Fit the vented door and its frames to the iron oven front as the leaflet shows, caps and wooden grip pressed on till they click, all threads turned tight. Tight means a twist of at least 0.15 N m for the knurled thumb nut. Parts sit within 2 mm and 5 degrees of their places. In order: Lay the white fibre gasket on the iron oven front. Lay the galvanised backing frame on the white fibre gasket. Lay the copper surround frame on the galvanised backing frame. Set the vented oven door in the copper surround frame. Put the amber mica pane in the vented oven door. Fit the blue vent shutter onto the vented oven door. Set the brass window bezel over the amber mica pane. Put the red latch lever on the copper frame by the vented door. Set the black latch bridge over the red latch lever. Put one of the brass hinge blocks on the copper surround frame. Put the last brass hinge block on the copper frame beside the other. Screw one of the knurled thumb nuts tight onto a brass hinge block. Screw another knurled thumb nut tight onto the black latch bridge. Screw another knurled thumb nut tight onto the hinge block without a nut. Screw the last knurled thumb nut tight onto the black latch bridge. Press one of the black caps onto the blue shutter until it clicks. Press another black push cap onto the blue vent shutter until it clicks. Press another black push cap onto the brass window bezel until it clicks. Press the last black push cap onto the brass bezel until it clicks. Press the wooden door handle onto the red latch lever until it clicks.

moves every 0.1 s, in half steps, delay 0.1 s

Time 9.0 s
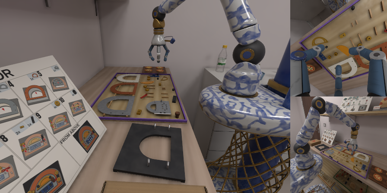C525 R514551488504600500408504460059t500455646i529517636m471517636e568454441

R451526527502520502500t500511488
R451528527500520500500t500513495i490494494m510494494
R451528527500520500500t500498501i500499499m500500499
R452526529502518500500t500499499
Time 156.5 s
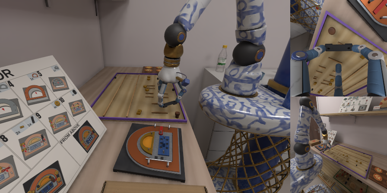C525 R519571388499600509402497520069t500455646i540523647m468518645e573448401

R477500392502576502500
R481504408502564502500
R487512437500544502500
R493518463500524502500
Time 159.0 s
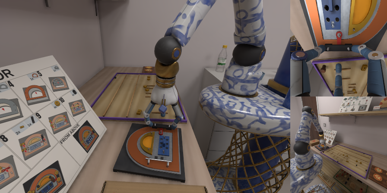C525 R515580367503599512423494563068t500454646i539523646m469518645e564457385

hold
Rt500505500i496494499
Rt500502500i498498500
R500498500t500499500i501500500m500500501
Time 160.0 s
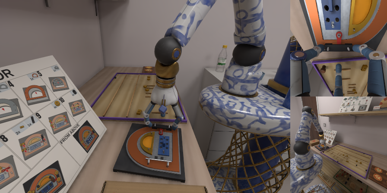C525 R515580367503599512423494563076t500450647i542525646m466520647e564457385

Rt500501500m493504500
Rm494503500
Rm496503500
R500498500
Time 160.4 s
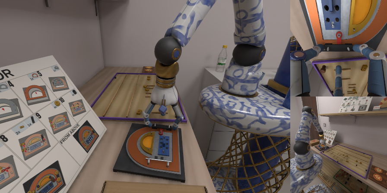C525 R515580367503599512423494563081t500451647i542525646m459523647e564457385

Rm498501500
R500496500
R500488500
R500480502496500501500
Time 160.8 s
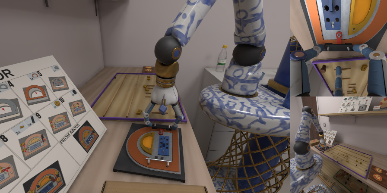C525 R515579367503599512423494563082t500451647i542525646m457525647e564456385

R502480502490500501500
R502484502484500502500
R500488502484500502500
R500492502488500504500
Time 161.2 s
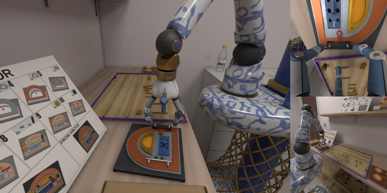C525 R515575367501600503423499564082t500451647i542525646m457525647e566453391

hold
R500500500498500500500
hold
hold
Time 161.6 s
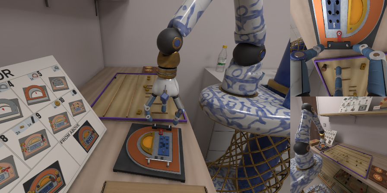C525 R515575367500600500423500564082t500451647i542525646m457525647e567453392

R490494514500492500500t500503500i498498500m502499500
R476490528500486500500t500508496i493495496m507496496
R465492541500480498500t500512492i490494492m510494492
R462496546500478498500t500512490i490494490m510494490
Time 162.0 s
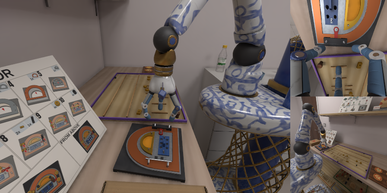C525 R510574371501600500418501557067t500459643i536520643m464521643e565453395

R458498546500476500500t500512489i489494489m511494489
R458500548502476500500t500510493i490494493m510494493
R458500548502476500500i491495496m509495496
R458500548500476500500i497499499m502499499
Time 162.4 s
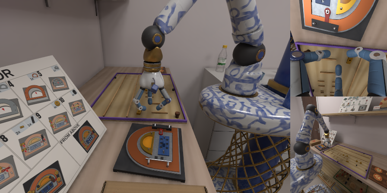C525 R502573381501600500409501542039t500472633i524514633m476514633e560455399

R460502548500476500500t500502500i497498500m504498499
R460508546500476500500t500503500i498499500
R465522539502478498500t500496502i495497498m505497498
R470534532500482500500t500507495i485492491m515491491
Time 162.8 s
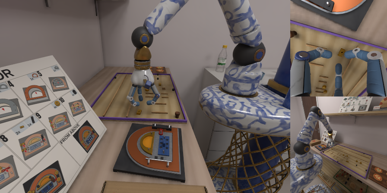C525 R494576390502600499403502526033t500474633i520512632m480512632e554458404

R481540521500490500500t500503498i497498498m503498498
R493536509t500511495i492496496m508496496
R500522500t500499502i508504505m492505505
Ri507504504m493504504
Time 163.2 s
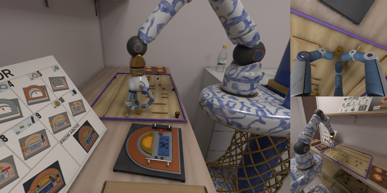C525 R491583393502600500402502522017t500481630i513508629m487508629e549462405

Rt500496503
hold
hold
R497512496500502502500
R497522494499504504500
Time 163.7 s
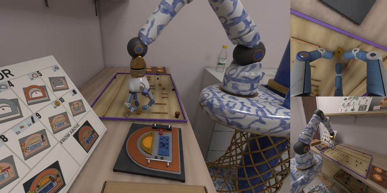C525 R491583393502600500402502522031t500476633i520512632m480512632e548463404

R497528494
R500524498
R500514500
hold
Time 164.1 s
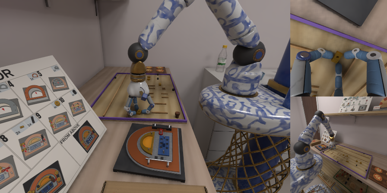C525 R491588392500600499403501523030t500477632i520512632m480512632e546465404

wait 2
Rt500503501i498499501m502499501
Rt500506500i496498500m504498500
hold
Rt500504500i496497500m504497500
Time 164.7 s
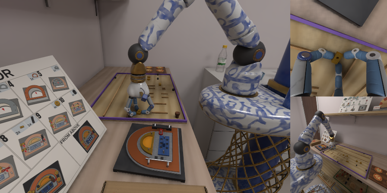C525 R491588392500600499403501523027t500479632i519511633m481511633e546465404

Rt500499500i499499499m501499499
Rt500501499i496497498m503497498
Rt500501498
R500502500t500503499i496497498m503498498
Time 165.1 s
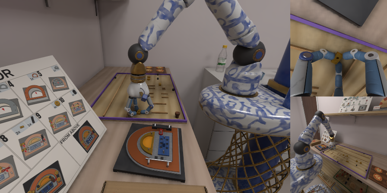C525 R491588392500600499403501523022t500481632i516510632m484509632e546465404

R500500500i498498499m502499500
R500492500t500502500i499498499m500499500
R500482500
R500476500502500502500
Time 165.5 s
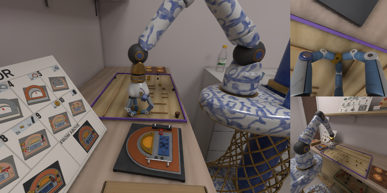C525 R491587392500600499403501523021t500481632i516510632m485509632e547464404

R502476502i499497499
R502486500
R500494500
hold
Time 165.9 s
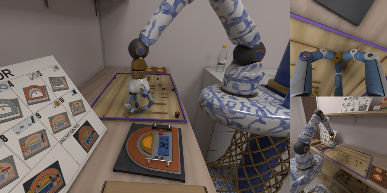C525 R491584392500600500403500523021t500481632i516510632m485509632e549462404

hold
R501478496
R504460483
R507460449500498500500
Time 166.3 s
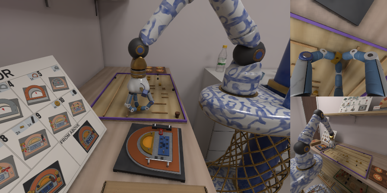C525 R491581391500600500403500523021t500481632i516509632m485509632e551460403

R510474412500496500500
R512488383500494498500
R516496368500494498500
R515500363498494498500
